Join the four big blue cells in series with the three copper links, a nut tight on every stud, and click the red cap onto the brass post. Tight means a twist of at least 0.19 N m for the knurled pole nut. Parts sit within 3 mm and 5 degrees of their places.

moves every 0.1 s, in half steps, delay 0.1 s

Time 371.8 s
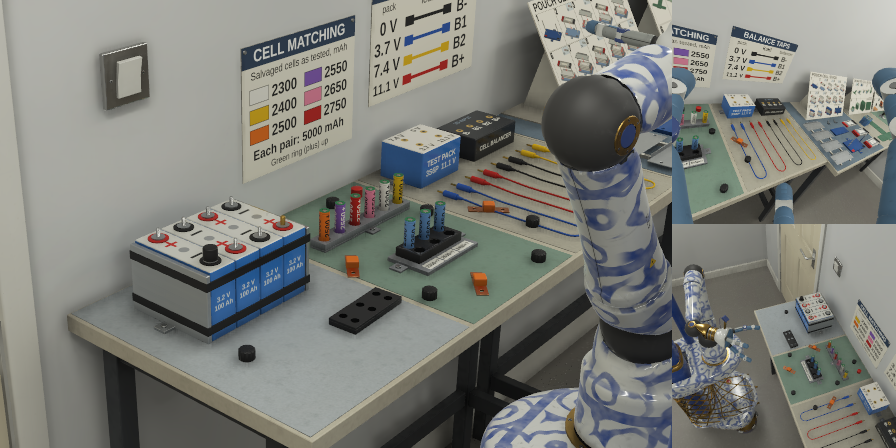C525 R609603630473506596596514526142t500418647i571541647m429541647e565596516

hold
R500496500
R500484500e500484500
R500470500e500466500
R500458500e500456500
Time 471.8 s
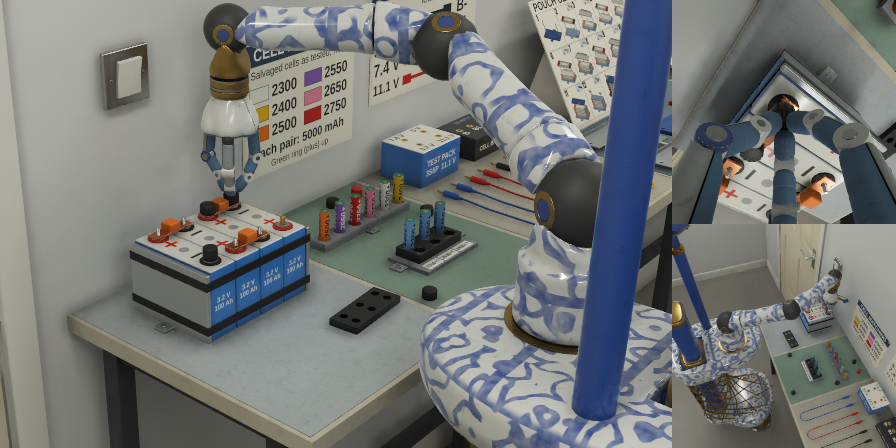C525 R460675656500600501584501445005t500489647i510505647m491506647e539611637

R499512502500604500500i499500500
R499512502500606500500m499499500
R499512502497606501500e499494494
R500512500497606501500e498496496
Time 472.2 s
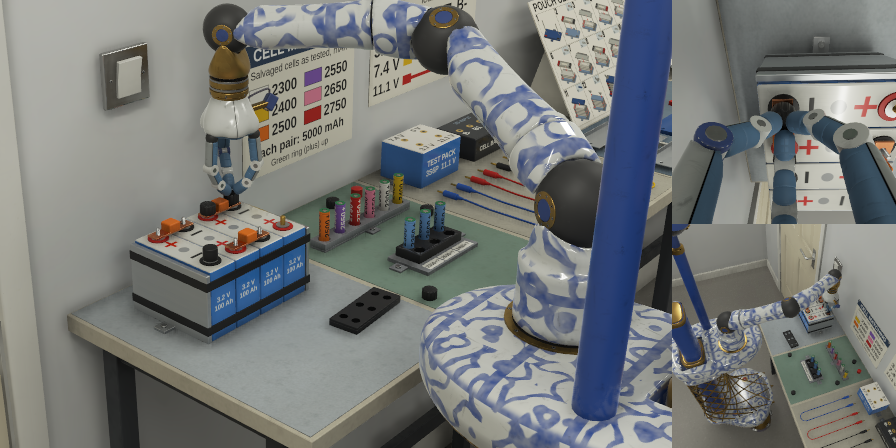C525 R460675656500600501516501401005t500489647i510505647m491506647e539608636

R500512500500606500500e497490493
R500512500500606500500e495488492
R502512501498606499500t500499500e495490492
R502512501498604499500e495490492
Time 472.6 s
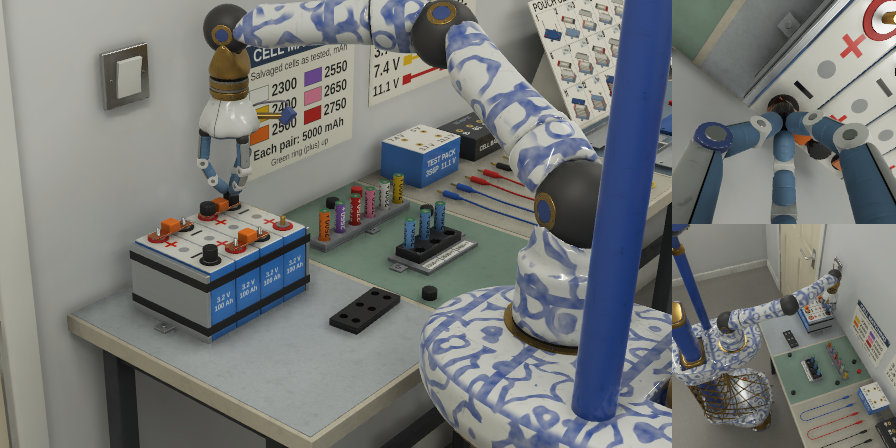C525 R460675656500600501442500418005t500490646i509505646m490505647e538606634

R502512501500606500500e495490492
R502512501500606500500
R502512501498606499500
R502512501498606499500i501501501
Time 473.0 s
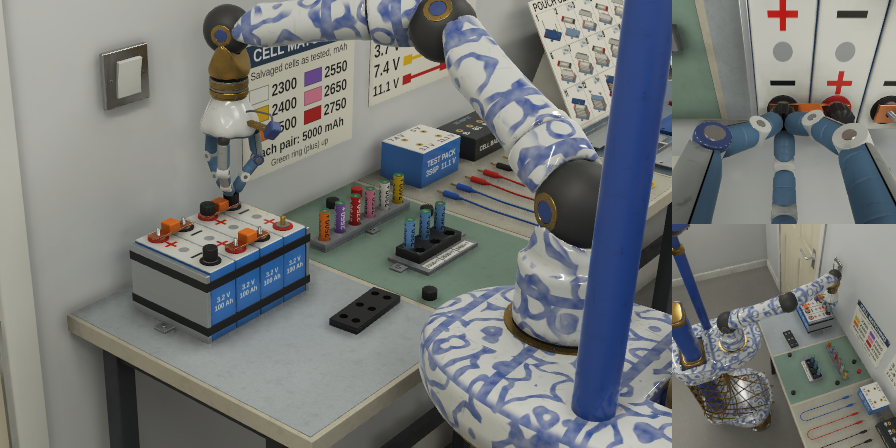C525 R460676656500600501402500481004t500490646i508505646m491506646e537603631

R502510501500606500500
R502510501500604500500e495492492
R502510501500604500500t500498501m499498501
R502510501500606500500
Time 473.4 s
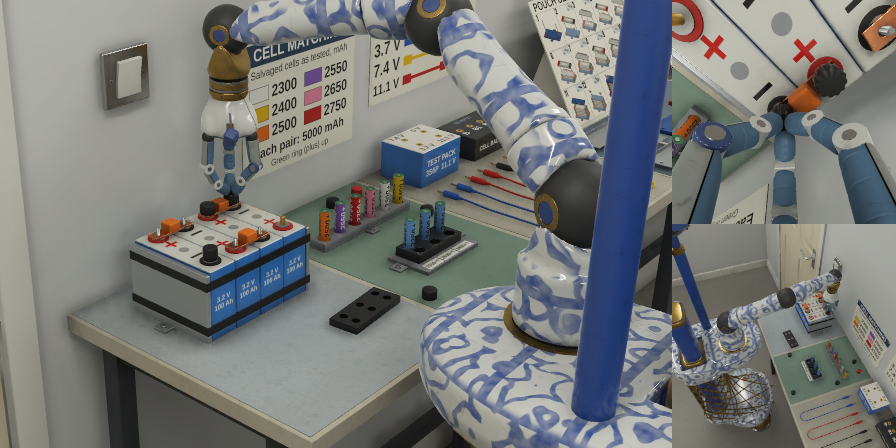C525 R460676656500600501416499555004t500490646i509505646m491506646e535600628

R502510501498606499500i502502501
R500512500497606501500
R501512498500606500500t500498501e495492490
R501510498500606500500t500498502
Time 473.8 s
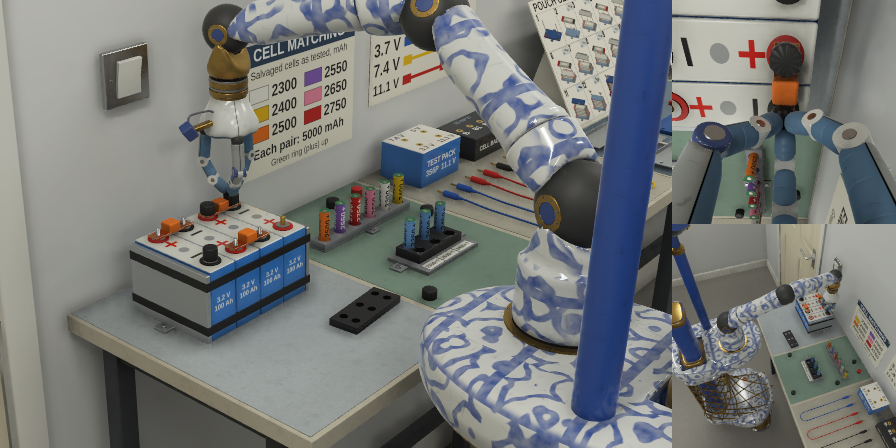C525 R460676656500600500479500598004t500490646i509504646m492506646e534597625

R500510500500602500500i501503502m497498502
R500510500500570500500t500497502
R500512500500530500500
Rm496498501
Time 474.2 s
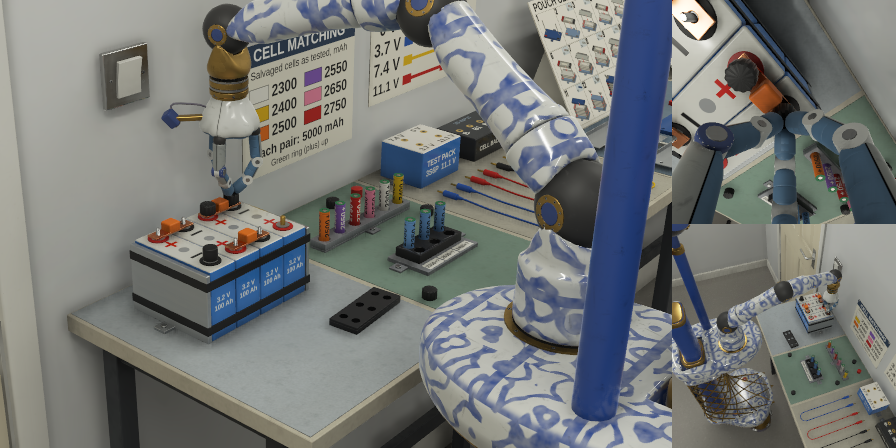C525 R460675656500600501535499594004t500490646i509505647m492505647e532596623

hold
R500510500m495498501
R500502500t500496502m495499501
R500492500498500499500
